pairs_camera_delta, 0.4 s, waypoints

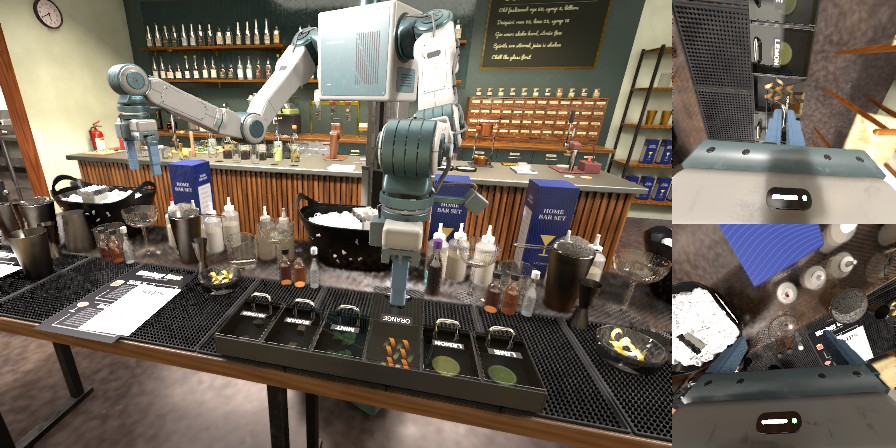R -495 -146 882, -1 94 35, 79 22 -57, 110. L 91 101 497, -1 94 34, -23 33 -92, 7. Camera 407, 1 -94 -35

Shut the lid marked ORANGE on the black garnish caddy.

R: position x=+0 y=+0 z=-1 rotation rx=+0.0 ry=+0.0 rz=+0.0 | L: position x=+12 y=+34 z=+64 rotation rx=+10.3 ry=+0.5 rz=-2.2 grip=-1
